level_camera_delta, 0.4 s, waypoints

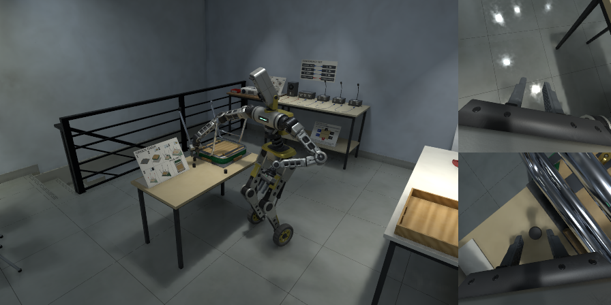R -311 1039 2322, -17 93 33, 90 0 44, 48. L 226 1000 1642, -47 85 -23, -44 0 90, 34. Base. Camera 1720, 0 40 92, 100 0 0

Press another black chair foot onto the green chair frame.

R496541509 B500500500
